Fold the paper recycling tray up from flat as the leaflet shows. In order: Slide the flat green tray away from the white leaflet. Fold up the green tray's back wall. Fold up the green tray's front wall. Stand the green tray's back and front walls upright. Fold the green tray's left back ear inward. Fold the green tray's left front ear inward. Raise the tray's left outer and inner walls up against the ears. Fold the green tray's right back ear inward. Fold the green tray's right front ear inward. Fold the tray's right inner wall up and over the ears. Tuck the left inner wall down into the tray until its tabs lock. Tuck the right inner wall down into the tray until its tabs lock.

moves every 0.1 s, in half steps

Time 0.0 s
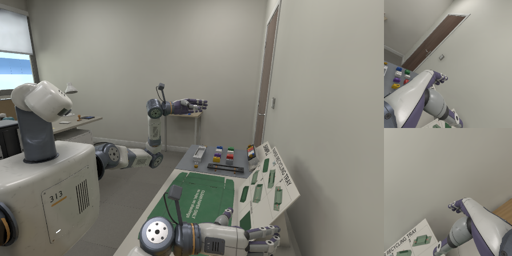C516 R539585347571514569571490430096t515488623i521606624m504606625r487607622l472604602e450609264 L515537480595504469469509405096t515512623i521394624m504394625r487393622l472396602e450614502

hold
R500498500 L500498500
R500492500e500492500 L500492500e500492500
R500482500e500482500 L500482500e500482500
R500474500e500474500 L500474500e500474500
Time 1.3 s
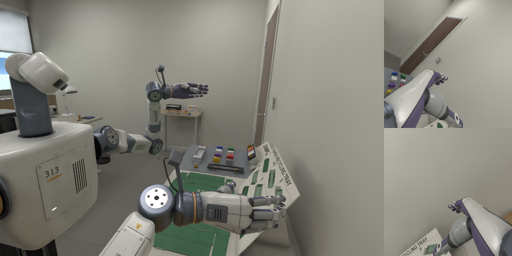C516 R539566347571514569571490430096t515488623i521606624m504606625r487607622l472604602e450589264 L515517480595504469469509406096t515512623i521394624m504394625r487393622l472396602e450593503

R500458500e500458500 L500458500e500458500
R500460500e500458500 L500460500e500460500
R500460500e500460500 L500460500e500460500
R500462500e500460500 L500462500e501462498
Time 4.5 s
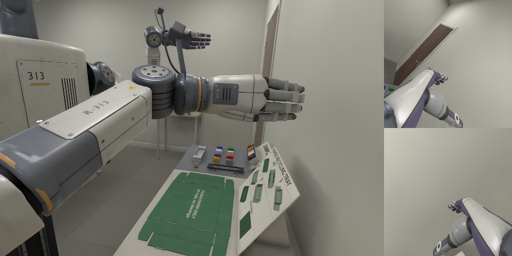C516 R540510348571514569571490430096t515488623i521606624m504606625r487607622l472604602e450533265 L515461481595504469469510406096t515512623i521394624m504394625r487393622l472396602e450539503

B500529501
B500539501
B500548501
B500554501
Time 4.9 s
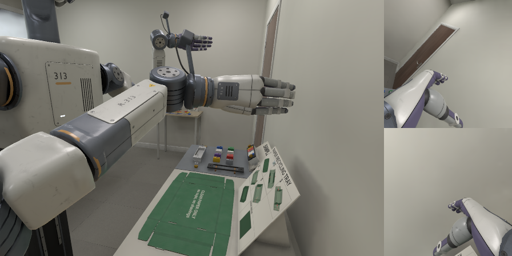C516 R544510366570514570571490430096t515488623i521606624m504606625r487607622l472604602e454533280 L519461499595504469469509405096t515512623i521394624m504394625r487393622l472396602e453538518

B500560502
B500565502
B500569502
B500570502
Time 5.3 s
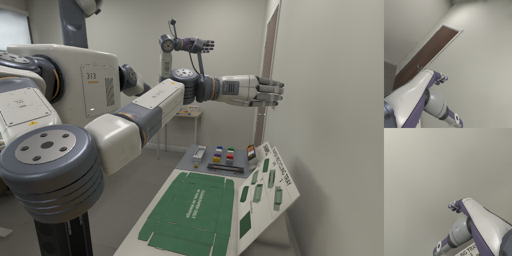C516 R550510394570514570571490431096t515488623i521606624m504606625r487607622l472604602e460533306 L525461526595504470470510405096t515512623i521394624m504394625r487393622l472396602e459538544

B500571502
B501570501
B501566501
B500562501
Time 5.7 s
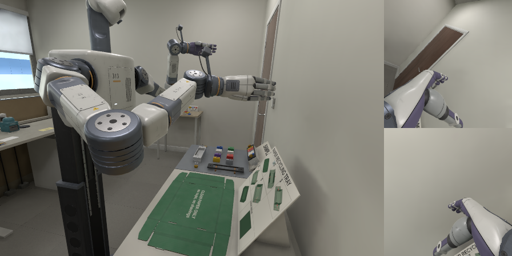C516 R557510420570515570572490431096t515488623i521606624m504606625r487607622l472604602e468533335 L530461553595504470470509405096t515512623i521394624m504394625r487393622l472396602e465538573

B500555502
B501549502
B501540501
R501500494 B500532500
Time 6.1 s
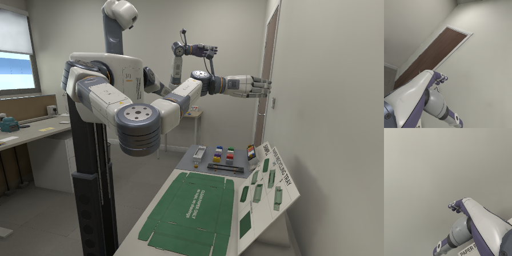C516 R562510443570515570572489431096t515488623i521606624m504606625r487607622l472604602e473533356 L535461576595504470470509405096t515512623i521394624m504394625r487393622l472396602e469538594

B500521500
B500511501
hold
hold
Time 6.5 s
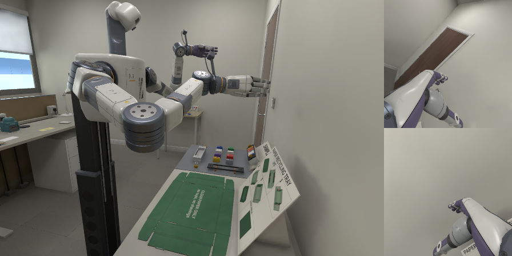C516 R563510447569515570572490431096t515488623i521606624m504606625r487607622l472604602e474533362 L536461580595504471470509405096t515512623i521394624m504394625r487393622l472396602e470538600

hold
hold
hold
hold
